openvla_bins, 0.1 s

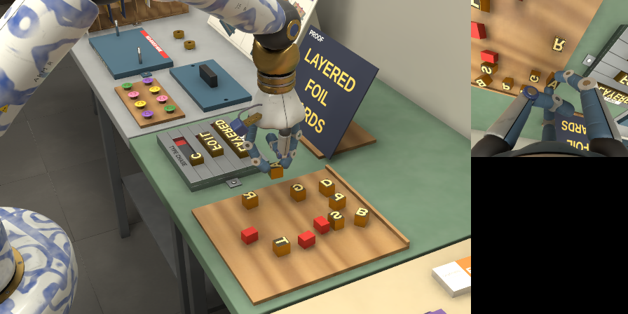R 70 14 1121, 4 84 55, -30 -51 81, 28, tips 0 29 103, 17 8 148, -16 8 147. Base. Camera 689, -4 -84 -54

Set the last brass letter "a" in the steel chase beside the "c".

121 126 132 129 154 145 22 128 128 128 128 128 128 128 128 128 128 128 128
